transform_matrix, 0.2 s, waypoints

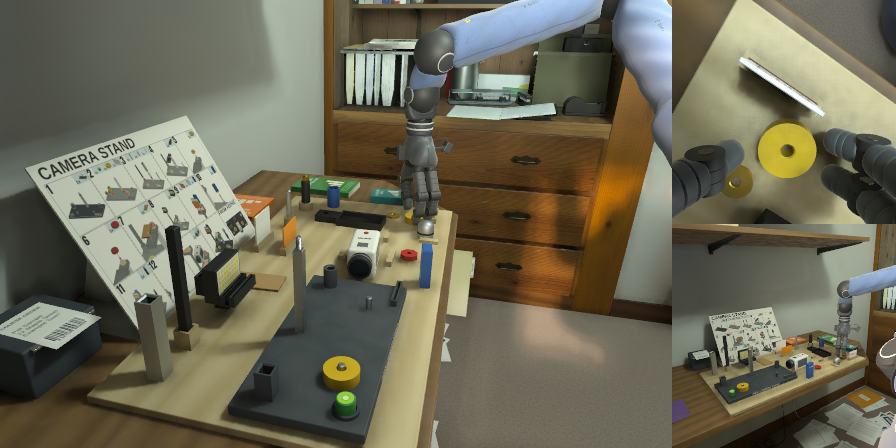R 153 -801 46, 0 2 -100, 32 95 2, 60, tips 0 -42 176, 15 40 178, -15 41 178. Base. Camera 913 -4 461, -51 -77 -39, -83 56 0
matrix: -0.946 0.324 0.004 0.153 0.324 0.946 0.018 -0.801 0.002 0.019 -1.000 0.046; gripper: 0.060; thumb: 0.000 -0.042 0.176; index: 0.015 0.040 0.178; middle: -0.015 0.041 0.178
base: 0.000 0.000 0.000

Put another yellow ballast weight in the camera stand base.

matrix: -0.946 0.324 0.005 0.152 0.324 0.946 0.014 -0.801 0.000 0.015 -1.000 0.038; thumb: 0.000 -0.043 0.176
